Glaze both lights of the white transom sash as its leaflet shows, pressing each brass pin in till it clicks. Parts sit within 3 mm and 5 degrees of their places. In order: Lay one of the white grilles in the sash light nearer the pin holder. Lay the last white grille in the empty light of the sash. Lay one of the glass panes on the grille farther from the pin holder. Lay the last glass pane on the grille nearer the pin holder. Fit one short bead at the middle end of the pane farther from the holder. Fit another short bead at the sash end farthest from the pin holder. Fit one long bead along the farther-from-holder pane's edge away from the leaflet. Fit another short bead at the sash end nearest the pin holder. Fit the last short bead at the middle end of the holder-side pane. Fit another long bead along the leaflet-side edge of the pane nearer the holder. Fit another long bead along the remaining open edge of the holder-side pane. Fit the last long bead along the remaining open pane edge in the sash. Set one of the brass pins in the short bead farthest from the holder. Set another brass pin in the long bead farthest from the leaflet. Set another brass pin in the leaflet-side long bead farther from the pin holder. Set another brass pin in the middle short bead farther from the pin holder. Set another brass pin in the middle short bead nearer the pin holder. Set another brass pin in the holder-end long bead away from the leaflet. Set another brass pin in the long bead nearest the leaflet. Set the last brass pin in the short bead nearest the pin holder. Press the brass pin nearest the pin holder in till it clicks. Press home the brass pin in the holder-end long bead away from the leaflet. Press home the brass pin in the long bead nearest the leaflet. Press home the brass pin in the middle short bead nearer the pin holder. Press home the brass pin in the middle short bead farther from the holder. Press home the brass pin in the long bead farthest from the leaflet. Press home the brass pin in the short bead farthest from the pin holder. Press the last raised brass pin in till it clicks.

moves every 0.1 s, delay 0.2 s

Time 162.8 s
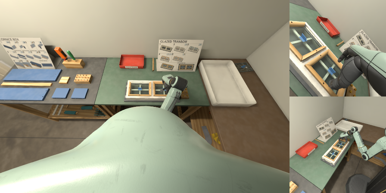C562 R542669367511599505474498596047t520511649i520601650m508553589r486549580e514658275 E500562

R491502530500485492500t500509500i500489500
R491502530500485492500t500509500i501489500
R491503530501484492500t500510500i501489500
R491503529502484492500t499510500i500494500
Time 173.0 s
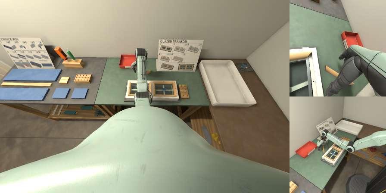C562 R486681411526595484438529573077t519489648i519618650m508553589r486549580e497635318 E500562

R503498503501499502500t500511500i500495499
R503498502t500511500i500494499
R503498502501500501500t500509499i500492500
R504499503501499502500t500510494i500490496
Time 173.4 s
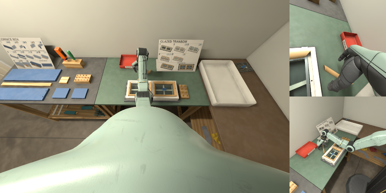C562 R487680412524596485437527573059t519503649i520610650m508553589r486549580e498635318 E500562

R505501504501499503500t501511485i500489490
R507502506502499503500t502510482i501490485
R508503506502499503500t502506488i502491485
R509503507502499504500t501506494i502492491
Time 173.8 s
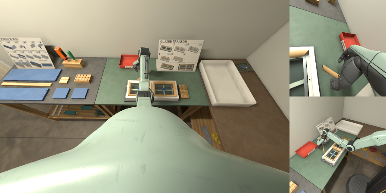C562 R489680414521597486436524573037t520518639i520596643m508553589r486549580e500634319 E500562

R509503507502499504500t501507498i502491496
R509503506502499504500i501492499
R508503506502498504500t500506499
R508505506502499503500t499498500i500497499r500500499
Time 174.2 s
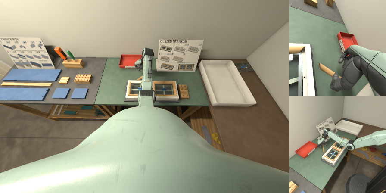C562 R492682417515598490433518572023t522527629i522584631m508553589r486549580e503633320 E500562

R507507506502499503500t501506497i502490496m500499497r500500497
R507507505502499503500t501500500i500499500m500499500r500499500
R508507505502499503500t500503500i499502501m500500501r500500501
R507507505502499503500i499505502
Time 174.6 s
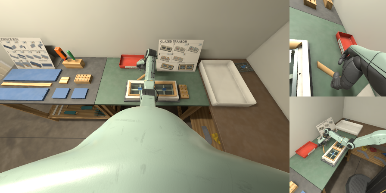C562 R495684420511599493431513571014t522531628i524576629m508552588r486549578e506632321 E500562

R506508505502499503500
R505507505502499503500i500501500
R504506503
R503505502501500501500
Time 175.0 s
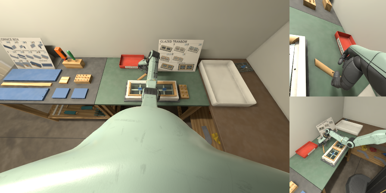C562 R498688422506600495429508570015t522532628i523580630m508553590r486548580e509630322 E500562

R502505501
R501504501
R501504501500500501500
R501505501
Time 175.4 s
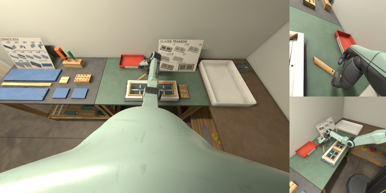C562 R499690423505600496429506570016t522532628i523581630m508553590r486549580e510629323 E500562

R501504501
R500503500
hold
hold
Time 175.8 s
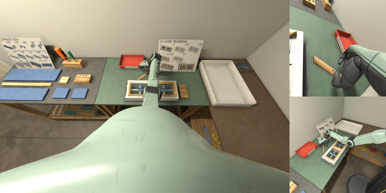C562 R500692423504600496429505570016t522532628i523581630m508553590r486549580e510629323 E500562

hold
hold
hold
R500500499
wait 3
